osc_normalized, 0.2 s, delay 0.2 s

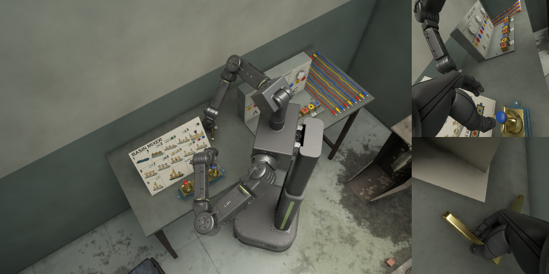R 427 -221 19, -37 -22 -90, 89 20 -41, 13, tips 13 25 105, 19 50 105, 4 51 105, -9 36 47, -18 35 43. L 334 64 198, -1 -1 -100, 6 100 -1, 50, tips 13 -8 104, 20 -70 105, 6 -71 106, -9 -33 55, -18 -33 50. Base. Camera 57 791 1692, 20 -49 -85, -96 -26 -8

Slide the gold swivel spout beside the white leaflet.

[-0.133, 0.060, 0.002, -0.005, 0.005, -0.094, 1.00, 0.000, 0.000, 0.000, 0.000, 0.000, 0.000, 0.000, 0.000, 0.000, 0.000, 0.000, 0.000, 0.000, 0.000, 0.000, 0.000, 0.000, 0.000, 0.000, 0.000, 0.000, -0.25, 0.000, 0.000, 0.000, 0.000, 0.000, 0.000, 0.000, 0.000, 0.000, 0.000, 0.000, 0.000, 0.000, 0.000, 0.000, 0.000, 0.000, 0.000]
